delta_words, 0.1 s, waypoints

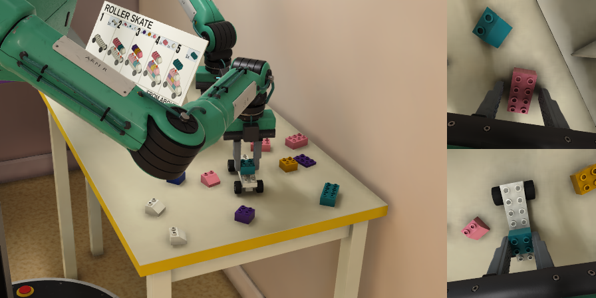R 71 745 1350, 1 100 1, 99 -2 14, 30. L 1 780 1698, 0 100 1, -100 0 -2, 54. Base. Camera 799, 1 47 89, 100 -3 0

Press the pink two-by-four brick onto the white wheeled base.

R down 18 near 2 tipnear 1 close 9 L right 1 down 1 tipaway 0 B500500500
